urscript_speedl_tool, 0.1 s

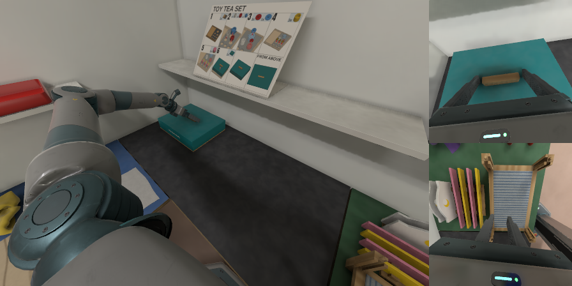R 515 396 -55, -2 100 2, -77 0 -64, 37. L -156 513 831, 48 70 52, 74 0 -68, 124. Base. Head 38 42. Camera 1378, 0 67 74, 100 0 0

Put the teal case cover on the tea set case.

speedl(in_tool([0.000, 0.000, 0.000, 0.00, 0.00, 0.00]), a=5) # right
rq_move(182) # right
speedl(in_tool([0.017, 0.002, -0.063, 0.00, 0.00, 0.00]), a=5) # left
rq_move(9) # left
set_base([0.000, 0.000, 0.00])
set_head([0.00, 0.00])
